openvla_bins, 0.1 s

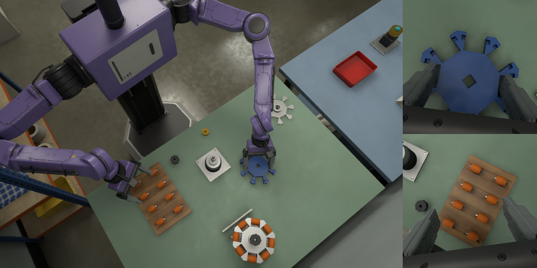R -201 179 953, 46 45 77, -30 89 -34, 94. L 231 129 1137, 5 80 60, -100 5 1, 94. Base. Camera 1133, -3 -37 -93

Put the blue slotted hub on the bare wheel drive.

128 128 128 128 128 128 255 128 128 128 128 128 128 190 128 128 128
